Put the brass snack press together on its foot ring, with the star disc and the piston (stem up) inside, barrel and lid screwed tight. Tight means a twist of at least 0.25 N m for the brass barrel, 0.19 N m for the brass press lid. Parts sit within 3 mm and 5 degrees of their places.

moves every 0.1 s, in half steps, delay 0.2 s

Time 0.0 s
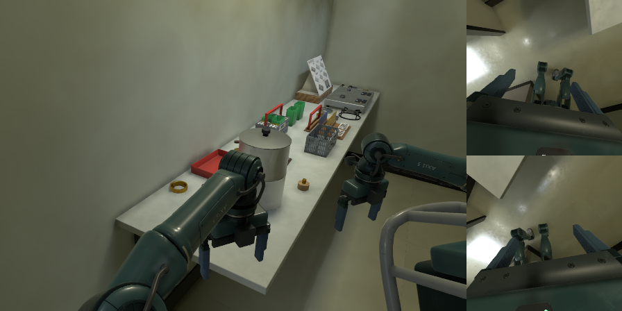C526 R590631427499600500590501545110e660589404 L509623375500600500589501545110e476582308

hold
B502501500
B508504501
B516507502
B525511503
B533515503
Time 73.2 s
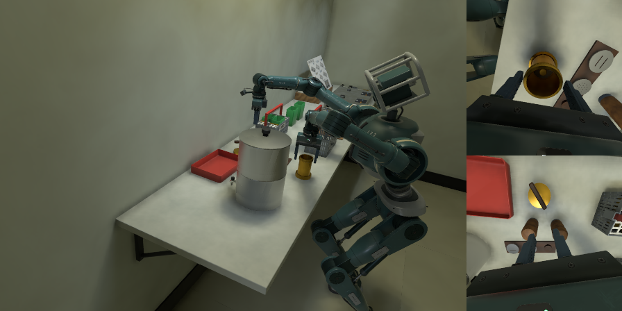C526 R538647653500600500521500598034e609602677 L598674603499600501404499529081e599599529

hold
hold
hold
L498502499500508500500
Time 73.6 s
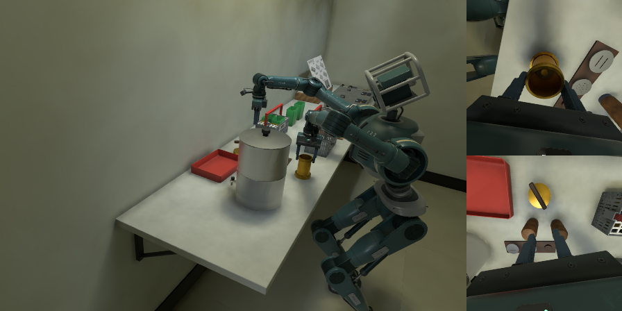C526 R538647653500600500521500598034e609602677 L598674603499600501404499528066e599599529

L499506497500538500500
L500510496500570500500
L501516494500586500500
L502520492500590500500
L499522493499592502500e490526493
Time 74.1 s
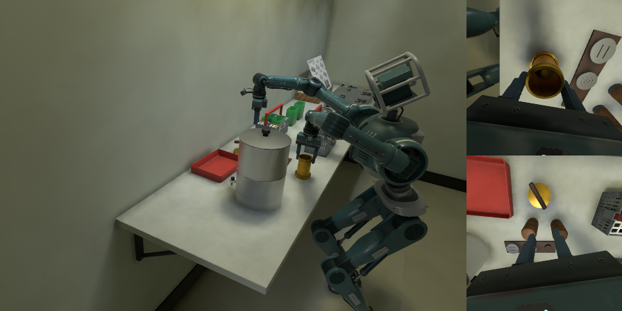C526 R538647653500600500521500598034e609602677 L598674603500600501415499552066e598601528

L499522493499592502500e491524496
L498522495499592502500e491526496
L497522497499588502500e490528498
L497522497500572500500e492524498
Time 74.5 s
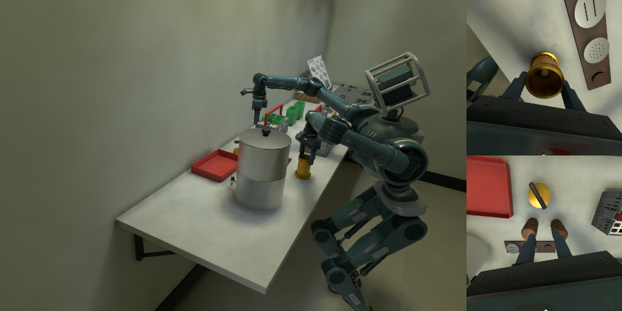C526 R539647653499600500521500598034e609602677 L599674603500600501464499593066e596605527

L496522498500554500500
L496522498500540500500
L496520498500532500500
L496520500498526499500
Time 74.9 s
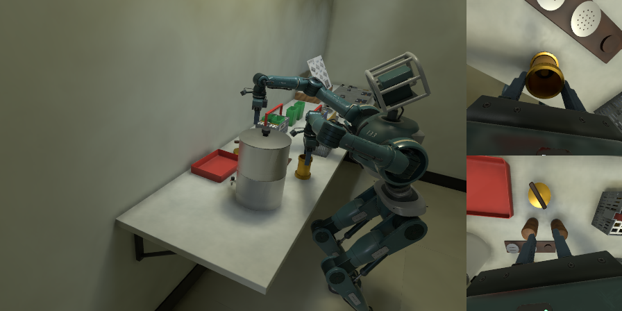C526 R539647652499600500521500598034e609602677 L599674602500600501520499598066e595609526

L497520501498522499500
L497520501500520500500
L497520501498520499500
L497520501498520499500
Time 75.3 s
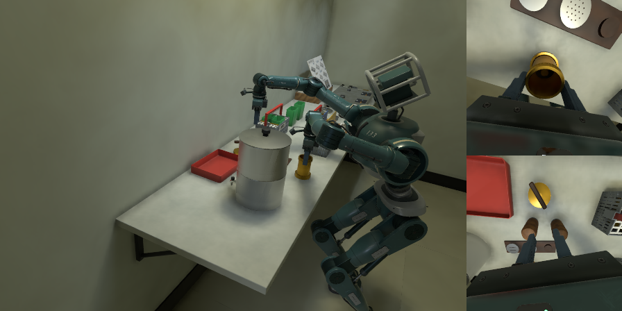C526 R539647652499600500521500598034e609602677 L599674602501600501535499594066e594610526

L497520501498520499500
L497520501498520499500
L497520501498520499500
L497520503498520499500
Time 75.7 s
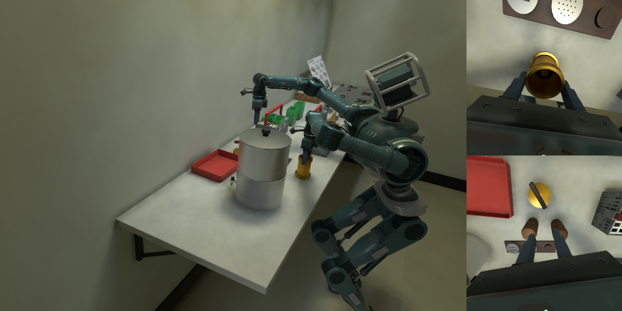C526 R539647652499600500521500598034e609602677 L599674602501600501548499588066e594611526

L497520503498520499500
L498520504500520500500
L498522504500520500500
L498520504498520499500
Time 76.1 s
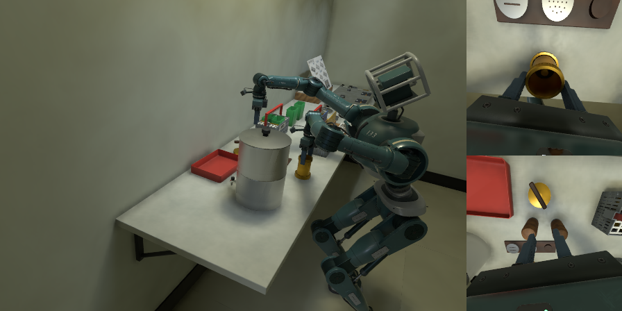C526 R539647652499600500521500598034e609602677 L598674602501600501560499580066e594612526

L498520504498520499500
L498520504498520499500
L501520503498520499500
L501520503498520499500
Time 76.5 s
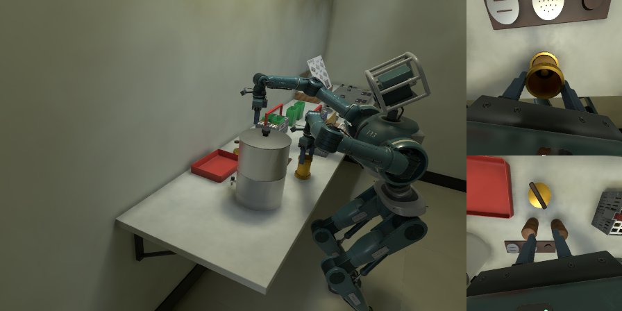C526 R538647652500600500521500598034e609602677 L598674602501600501572499570066e593613526

L501520503498520499500
L502520501498516499500
L504520502498512499500
L504520502498510499500
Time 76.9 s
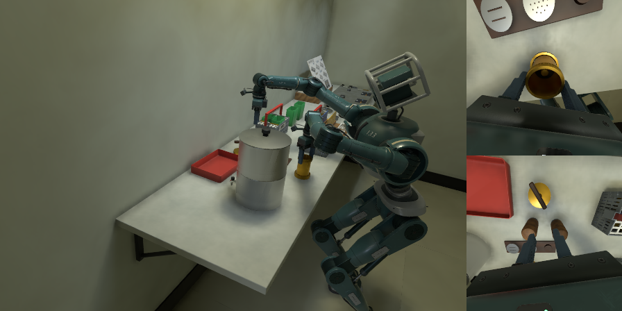C526 R538647652500600500521500598034e609602677 L598674602500600501579499561066e593613526

L500500500500498500500
hold
hold
L500500500
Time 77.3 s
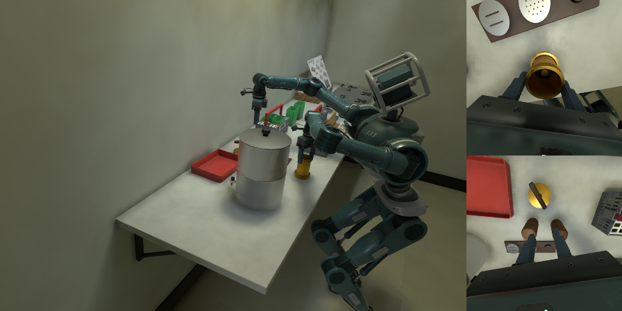C526 R538647653500600500521500598034e609602677 L598674602500600501581499559066e593614526

hold
L500500500500500500515
hold
hold
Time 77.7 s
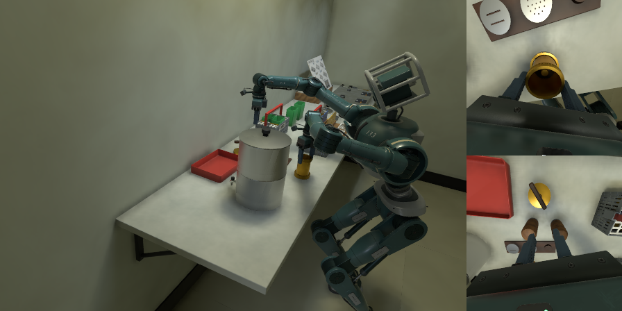C526 R538647653500600500521500598034e609602677 L598674602500600501581500559066e593614526

hold
hold
hold
hold
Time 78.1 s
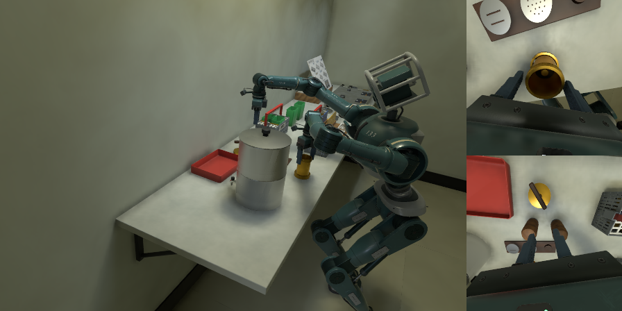C526 R538647653500600500521500598034e609602677 L598674602500600501581500559081e593613526

hold
R488520503500522500540
R474542503500546500540
R463560505500566500540
R457566507500576500540
R458568509500578500540
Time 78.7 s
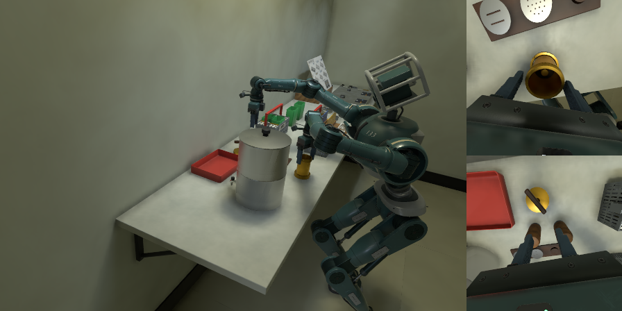C526 R535653653500600500542500591049e607604676 L598674602500600501581500559081e593613526

R459564508500572500537
R467552505500560500500
R475540502500544500500
R488522503502524501500
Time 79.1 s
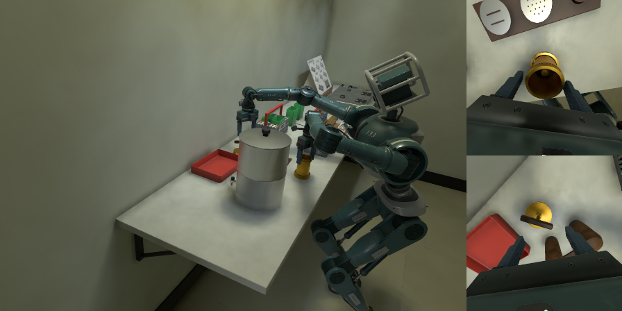C526 R525668655500600500586500552090e599614667 L598674602500600501581500559081e593613526

hold
hold
R500498500500500500500
hold
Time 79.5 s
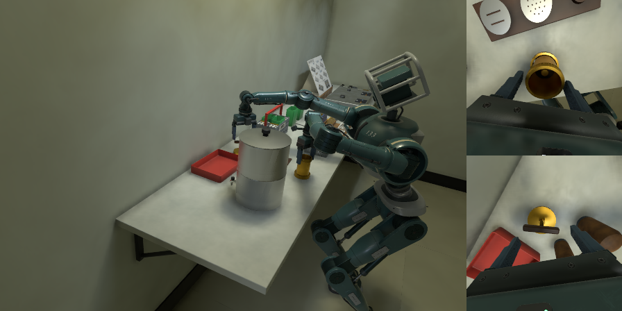C526 R524670655500600500591500542100e598616665 L598674602500600501581500559081e593613526

hold
R493530501
R488562501
R490582502
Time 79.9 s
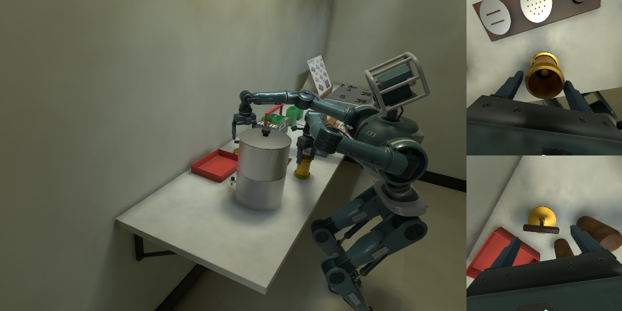C526 R523672655500600500591500542100e597618664 L598674602500600501581500559081e593613526

R496582500
R500572500
R500556500
R499530502499500502500
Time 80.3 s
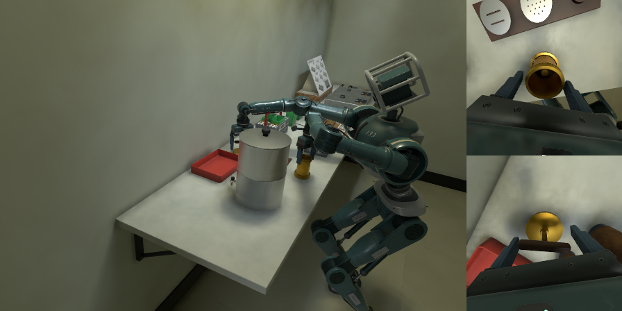C526 R522689655501600500591499542100e596626663 L598674602500600501581500559081e593613526

R500510500
hold
hold
R500500500500500500467
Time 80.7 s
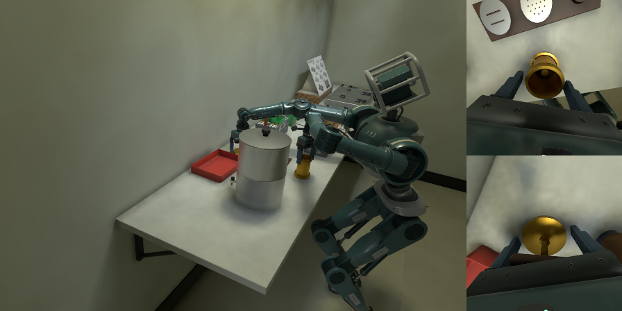C526 R522693656500600500591500542100e596628664 L598674602500600501581500559081e593613526

hold
hold
hold
hold
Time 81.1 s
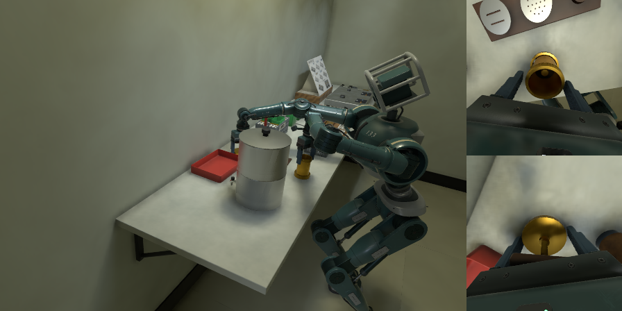C526 R522693656500600500591500542083e596628664 L598674602500600501581500559081e593613526

hold
R500494500500498500500 L500494500
R500468500500490500500 L500468500500498500500
R500436500500480500500 L500442496
R501408498500472500500 L501434470500494500500
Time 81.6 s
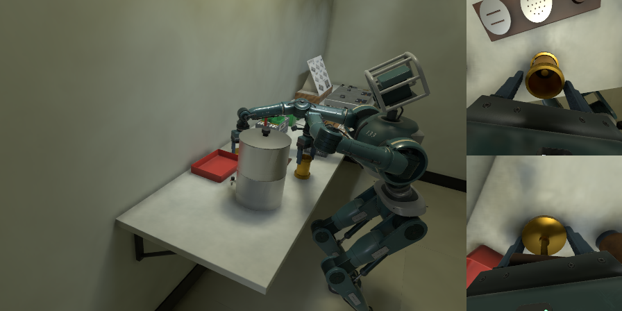C526 R522692656500600500590500543079e596627664 L598673602500600500581500559081e593612526

R503396497500466500500e504446491 L501442436500490500500
R517396486500456500500 L498466409500488500500
R537406473500446500500 L499488396500486500500
R558434461501438498500 L498500394498486499500e528502396
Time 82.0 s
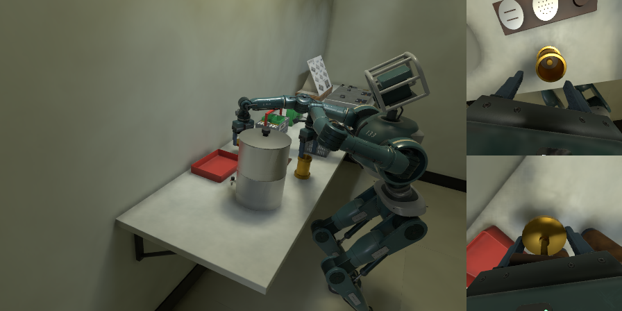C526 R522676656500600500581500559079e597620664 L597661596500600501578500563081e595608519

R575462451501436498500 L498502394498486499500
R586484443500436500500 L498500394498486499500
R590494438498436499500 L499500392498486499500
R590498438499436497500 L500502390498486499500
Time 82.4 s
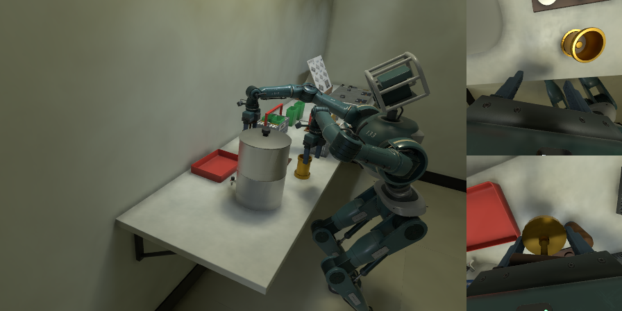C526 R536661646500600501543499590079e606606676 L597660570500600501570500571081e603609492

R591500436499436497500e523484526 L500502390498486499500e567518408
R591500436500436500500e520484518 L499500392498486499500e572518416
R591500436498436499500e514488513 L499500398500486500500e574522426
R590500438499436497500e508492506 L500500414500488500500
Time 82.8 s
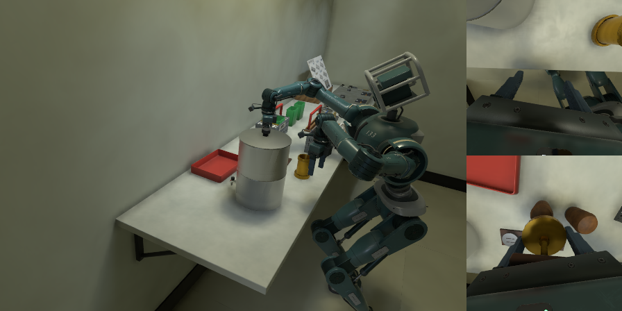C526 R555661633500600501497499600079e612603682 L596660547500600500562499578081e617614472

R588500437499436497500e504492500 L500500434498492499500
R588500437498436499500 L499500464
R589500435498436499500 L499500488
R588500439501438498500
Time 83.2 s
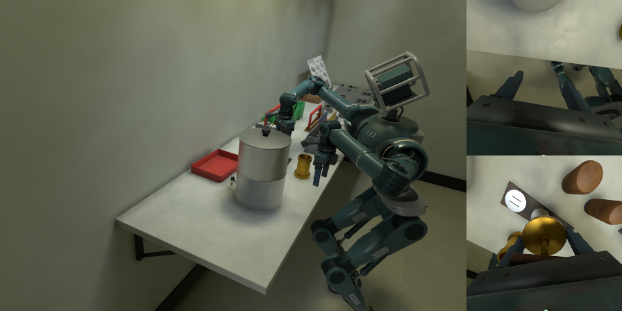C526 R571661621500600501457499590079e613601683 L596660532501600501557499582081e627617463

R584500442501440498500e488488473
R571498451500450500500e490488473
R554498463498462499500e492492479
R530500478498480499500
